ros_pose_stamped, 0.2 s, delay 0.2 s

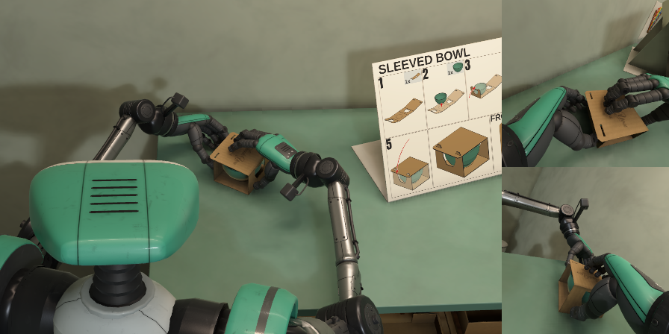R 673 -39 47, 19 62 -76, 44 64 63, 81, tips 14 -1 124, 20 95 126, 4 94 125, -13 91 121, -27 88 109. L 709 30 35, -18 -64 -75, -98 20 6, 59, tips 14 -10 124, 21 -84 125, 4 -84 125, -12 -85 122, -28 -87 109. Base. Camera -504 -328 1176, 71 17 -68, 24 -97 1
right_pose: {position: {x: 0.6733, y: -0.0390, z: 0.0474}, orientation: {x: 0.247, y: 0.905, z: 0.346, w: 0.009}}
right_gripper: {position: 0.0809}
right_thumb: {thumb_x: 0.0145, thumb_y: -0.0012, thumb_z: 0.1238}
right_index: {index_x: 0.0205, index_y: 0.0951, index_z: 0.1257}
right_middle: {middle_x: 0.0041, middle_y: 0.0942, middle_z: 0.1252}
right_ring: {ring_x: -0.0125, ring_y: 0.0911, ring_z: 0.1214}
right_little: {little_x: -0.0271, little_y: 0.0880, little_z: 0.1095}
left_pose: {position: {x: 0.7094, y: 0.0304, z: 0.0347}, orientation: {x: 0.599, y: -0.718, z: 0.201, w: 0.292}}
left_gripper: {position: 0.0592}
left_thumb: {thumb_x: 0.0142, thumb_y: -0.0098, thumb_z: 0.1241}
left_index: {index_x: 0.0215, index_y: -0.0843, index_z: 0.1253}
left_middle: {middle_x: 0.0038, middle_y: -0.0838, middle_z: 0.1251}
left_ring: {ring_x: -0.0125, ring_y: -0.0847, ring_z: 0.1217}
left_little: {little_x: -0.0277, little_y: -0.0867, little_z: 0.1093}
base: {forward: 0.0000, left: 0.0000, turn_left: 0.000}

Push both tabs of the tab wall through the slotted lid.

right_pose: {position: {x: 0.6732, y: -0.0378, z: 0.0450}, orientation: {x: 0.248, y: 0.904, z: 0.347, w: 0.008}}
right_gripper: {position: 0.0786}
right_thumb: {thumb_x: 0.0156, thumb_y: 0.0009, thumb_z: 0.1242}
right_index: {index_x: 0.0205, index_y: 0.0949, index_z: 0.1257}
right_middle: {middle_x: 0.0040, middle_y: 0.0938, middle_z: 0.1253}
right_ring: {ring_x: -0.0125, ring_y: 0.0907, ring_z: 0.1215}
right_little: {little_x: -0.0280, little_y: 0.0915, little_z: 0.1079}
left_pose: {position: {x: 0.7091, y: 0.0267, z: 0.0338}, orientation: {x: 0.600, y: -0.716, z: 0.202, w: 0.293}}
left_gripper: {position: 0.0563}
left_thumb: {thumb_x: 0.0213, thumb_y: -0.0130, thumb_z: 0.1247}
left_index: {index_x: 0.0215, index_y: -0.0834, index_z: 0.1253}
left_middle: {middle_x: 0.0038, middle_y: -0.0834, middle_z: 0.1251}
left_ring: {ring_x: -0.0125, ring_y: -0.0842, ring_z: 0.1217}
left_little: {little_x: -0.0275, little_y: -0.0865, little_z: 0.1088}
base: {forward: 0.0002, left: 0.0000, turn_left: 0.000}
